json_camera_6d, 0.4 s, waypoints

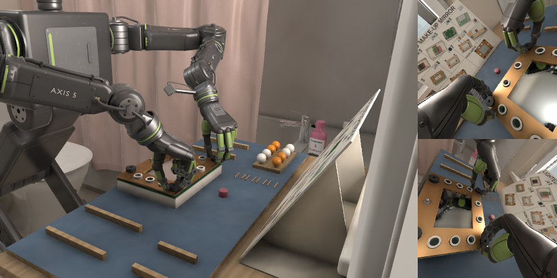R -78 99 768, -4 94 35, 88 -13 46, 15, tips 16 31 124, 24 61 125, 5 61 125, -11 43 56, -22 42 51. L 16 43 927, -3 94 34, -59 -29 75, 29, tips 15 -25 125, 23 -69 125, 6 -69 125, -9 -40 65, -21 -39 60. Base. Camera 423, 3 -94 -34
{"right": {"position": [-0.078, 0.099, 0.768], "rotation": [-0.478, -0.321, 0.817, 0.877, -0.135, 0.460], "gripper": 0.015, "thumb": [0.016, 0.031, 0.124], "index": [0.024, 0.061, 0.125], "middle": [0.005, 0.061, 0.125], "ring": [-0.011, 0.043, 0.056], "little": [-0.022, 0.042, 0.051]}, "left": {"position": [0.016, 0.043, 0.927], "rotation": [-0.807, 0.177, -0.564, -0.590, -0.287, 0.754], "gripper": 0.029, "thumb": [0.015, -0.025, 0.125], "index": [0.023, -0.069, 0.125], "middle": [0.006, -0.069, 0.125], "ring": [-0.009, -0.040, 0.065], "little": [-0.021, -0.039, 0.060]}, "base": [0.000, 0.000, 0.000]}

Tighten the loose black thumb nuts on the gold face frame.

{"right": {"position": [-0.078, 0.099, 0.767], "rotation": [-0.475, -0.321, 0.819, 0.879, -0.134, 0.458], "gripper": 0.000, "thumb": [0.017, 0.037, 0.123], "index": [0.023, 0.058, 0.125], "middle": [0.005, 0.059, 0.124], "ring": [-0.011, 0.042, 0.056], "little": [-0.022, 0.042, 0.052]}, "left": {"position": [0.016, 0.044, 0.927], "rotation": [-0.808, 0.177, -0.562, -0.589, -0.288, 0.755], "gripper": 0.020, "thumb": [0.015, -0.030, 0.125], "index": [0.023, -0.065, 0.125], "middle": [0.006, -0.064, 0.125], "ring": [-0.009, -0.040, 0.066], "little": [-0.021, -0.039, 0.059]}, "base": [0.000, 0.000, 0.000]}
